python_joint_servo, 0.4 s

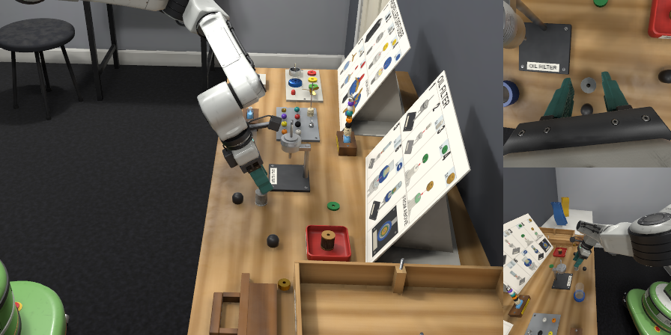R joints -34 74 111 103 -42 -71 92, 797 -120 865, 43 4 -90, 9 -100 0, 46. Torso joints 515. Base. Camera 626 -1234 1652, 11 82 -56, 99 -12 1
arm.servo_j([-0.599, 1.292, 1.944, 1.795, -0.730, -1.237, 1.602])
arm.gripper.move(0.046)
torso.move(0.515)
base.move(0.000, 0.000, 0.000)

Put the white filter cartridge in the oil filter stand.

arm.servo_j([-0.597, 1.282, 1.951, 1.783, -0.721, -1.230, 1.603])
